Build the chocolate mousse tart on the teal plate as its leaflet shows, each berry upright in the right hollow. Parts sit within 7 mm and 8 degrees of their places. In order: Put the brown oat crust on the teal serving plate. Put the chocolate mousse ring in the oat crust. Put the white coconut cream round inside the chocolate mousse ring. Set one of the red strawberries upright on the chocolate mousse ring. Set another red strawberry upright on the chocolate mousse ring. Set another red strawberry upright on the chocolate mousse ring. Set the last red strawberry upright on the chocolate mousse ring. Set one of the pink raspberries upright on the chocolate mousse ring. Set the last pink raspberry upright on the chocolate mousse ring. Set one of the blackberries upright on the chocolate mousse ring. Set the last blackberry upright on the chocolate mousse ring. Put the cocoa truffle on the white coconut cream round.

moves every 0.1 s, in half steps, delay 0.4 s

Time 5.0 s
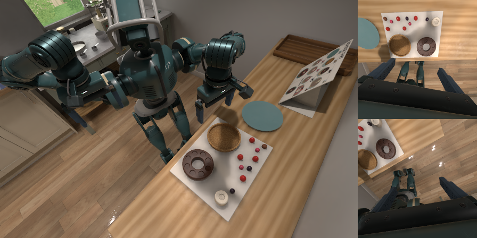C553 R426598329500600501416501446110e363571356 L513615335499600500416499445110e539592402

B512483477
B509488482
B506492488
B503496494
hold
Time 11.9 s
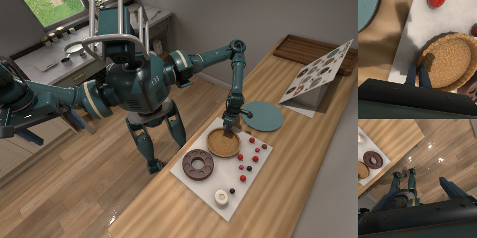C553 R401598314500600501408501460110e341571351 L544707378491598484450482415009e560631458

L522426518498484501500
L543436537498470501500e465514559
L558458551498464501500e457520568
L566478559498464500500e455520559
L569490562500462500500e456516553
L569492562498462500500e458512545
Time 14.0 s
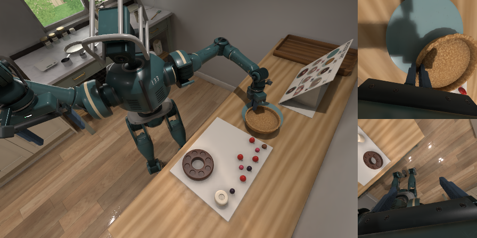C553 R401598314500600501408501460110e341571351 L586698407505598482524481405009e543637481

hold
L511498521
L526498545
L538506565
L541518570500498500500e482508514
L529536552e490512506
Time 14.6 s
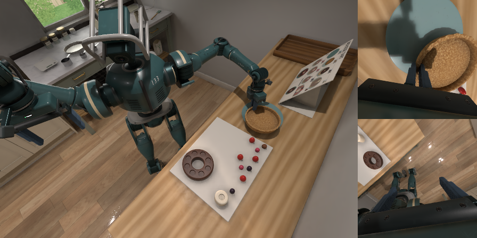C553 R401598314500600501408501460110e341571351 L586698407505598481524480405009e542637481

L516544527
L506534510
L500520502500502500515
L499508498500500500513
hold
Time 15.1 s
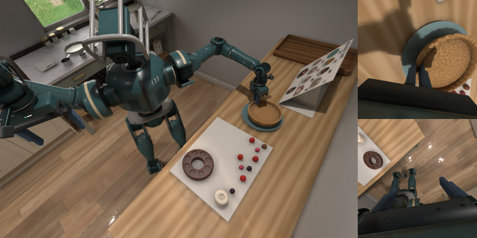C553 R401598314500600501408501460110e341571351 L594702422504598481525481405009e538639485

hold
L500500502
hold
hold
hold
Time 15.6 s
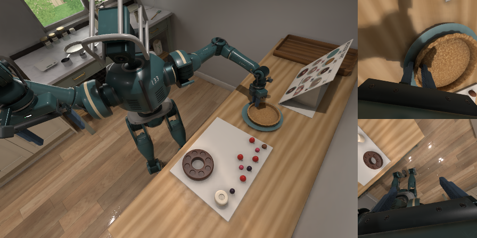C553 R401598314500600501408501460110e341571351 L595708423505598482525481405022e539639484

L495470495500502500500
L487442485502504500540
L466444461504506501540e505496497
L444462433504508501540e515498487
L433476420504510501500e523494481
L431484418506512501500e534490469
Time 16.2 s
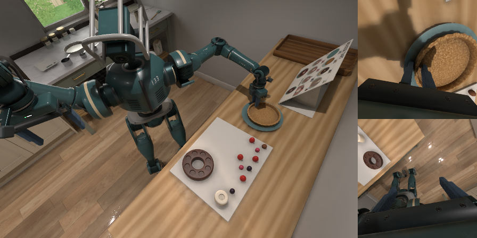C553 R401598314500600501408501460110e341571351 L594705423505598481525481405022e538638484

L429490417506512501500e540490460
L427490417504510501500e542490455
L427492421504510501500
L425492420504512501500
L419496425504512501500
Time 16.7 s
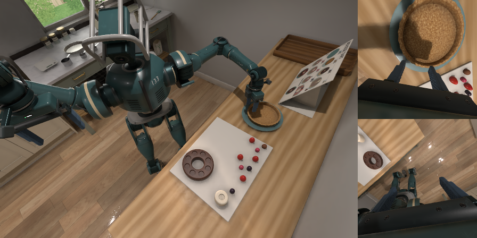C553 R401598314500600501408501460110e341571351 L580695406503599485517485403064e543636480

L419496427504512501500
L416498428504510501500
L414498430504510501500
L414500432504512501500
L413500436504512501500
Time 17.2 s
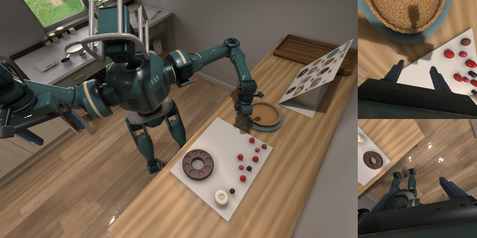C553 R401598314500600501408501460110e341571351 L560693384501599489507489401068e556632465

L413500436504510501500
L410502437504510501500e506482374
L410504437504512501500e496482373
L410502437502512500500e483486375
L410502439502510500500e474490378
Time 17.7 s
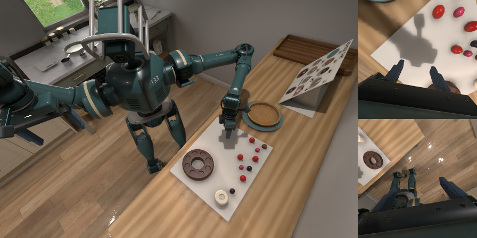C553 R401598314500600501408500460110e341571351 L537693366500600494497494400068e566627438

L413502444504510499500
L427504454504510499500
L446504467
L471502483500502502500
L491500496500502502500
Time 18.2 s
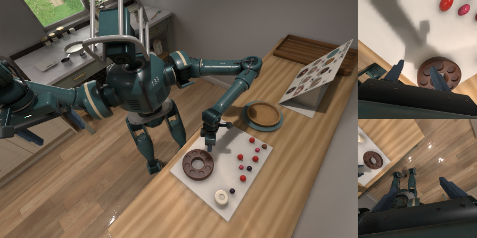C553 R401598314500600501408500460110e341571351 L513694349500600498487498401068e564623404

hold
hold
hold
hold
hold
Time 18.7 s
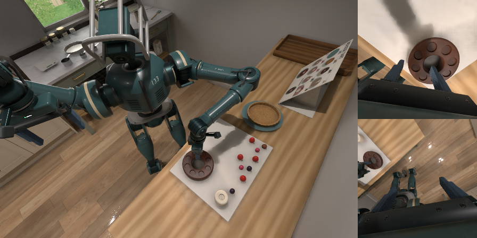C553 R401598314500600501408501460110e341571351 L501695342500600500482500402068e557623389

L501522502
L501544502
L501550502
L501540502499500498500
L500522502
L500506500500500500500
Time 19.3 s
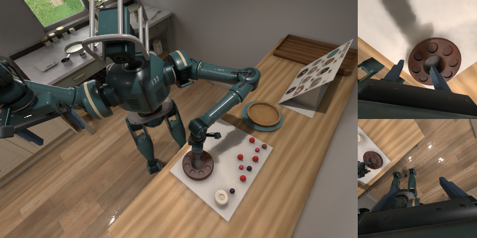C553 R401598314500600501408501460110e341571351 L501698342500600500482500402068e558624389

hold
L500500500500500500469
hold
hold
hold
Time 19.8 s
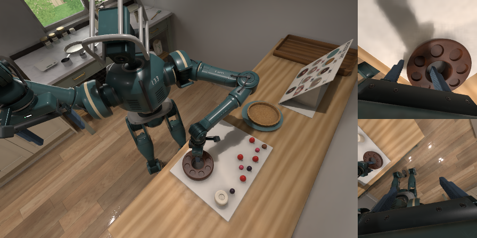C553 R401598314500600501408501460110e341571351 L501704342500600500482500402068e557628388

hold
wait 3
L500468500
L505438503500498500500
L527424517498494501500e518458544
L551432535498488500500
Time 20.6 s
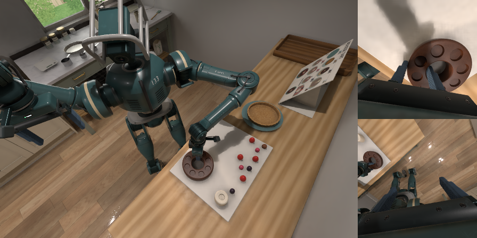C553 R401598314500600501408501460110e341571351 L501704342500600500482500402049e557628388

L573454548498484500500
L583476555500482500500
L587488558500482500500
L587492558500482500500
L589494558500482500500
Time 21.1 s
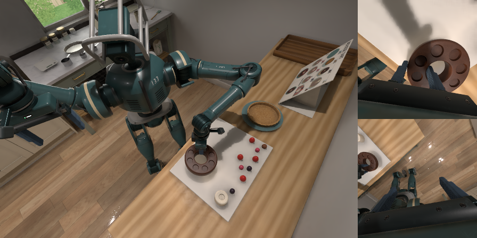C553 R401598314500600501408501460110e341571351 L507691346500600500486500401049e561622396

L588496560498482500500
L588498560498482500500
L587500558500482500500
L589502558500482500500
L589504558499484498500
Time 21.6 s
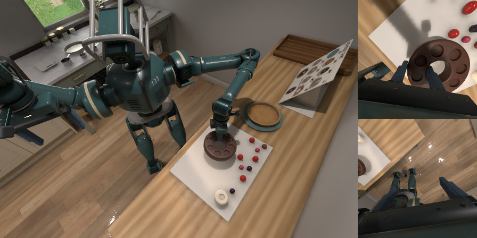C553 R401598314500600501408501460110e341571351 L530688362500600501503501400049e567624426

L587504558499484498500
L587504558500482500500
L587504558500482500500e471516553
L586506560498482500500e475518545
L585506557498482500500
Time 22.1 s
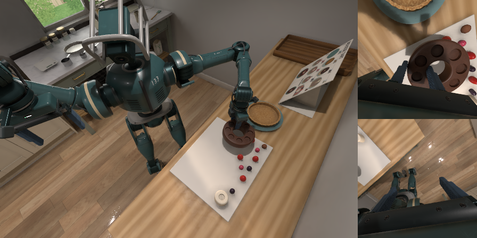C553 R401598314500600501408501460110e341571351 L553688378500600500519500402049e562630452

L581506555500484498500
L568504543500486498500
L550502533498490500500
L527500517
L507498504499498498500
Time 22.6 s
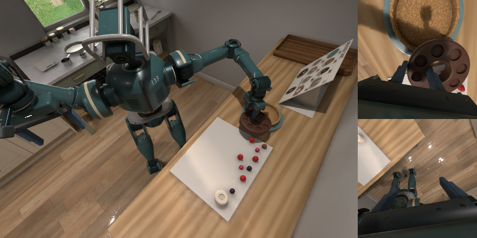C553 R401598314500600501408501460110e341571351 L577690394499600500535500406049e555633466

hold
hold
L500498500
hold
L500498500498500500500
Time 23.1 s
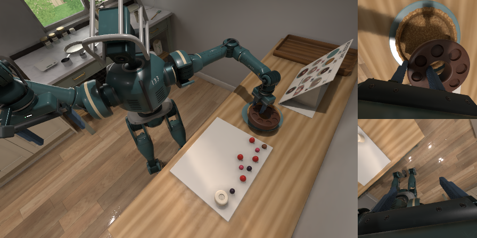C553 R401598314500600501408501460110e341571351 L588692401499600500542500409049e554633468

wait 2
L509496521
L522500546e482512524
L531512567498502500500e476514531
L533528570e474512533
L522542546e486506517
L508548516e497500503
